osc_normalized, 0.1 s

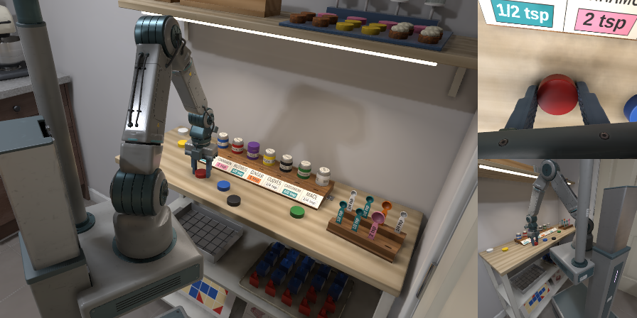R 369 266 853, 1 0 -100, 56 -83 1, 45. Base. Camera -134 -684 1544, 50 71 -50, 84 -55 6

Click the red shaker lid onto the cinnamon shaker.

[0.028, 0.006, 0.051, -0.003, -0.001, -0.006, 0.37, 0.000, 0.000, 0.000]
